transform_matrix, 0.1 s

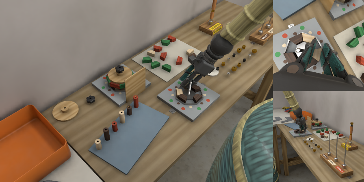R 661 -4 62, 11 48 -87, 98 -20 1, 24. Camera -130 351 865, 69 -11 -71, -18 -98 -2
matrix: 0.170 0.980 0.105 0.661 0.853 -0.199 0.483 -0.004 0.494 0.008 -0.869 0.062; gripper: 0.024

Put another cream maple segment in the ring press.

matrix: 0.170 0.980 0.105 0.662 0.853 -0.199 0.483 -0.004 0.494 0.007 -0.870 0.058; gripper: 0.018
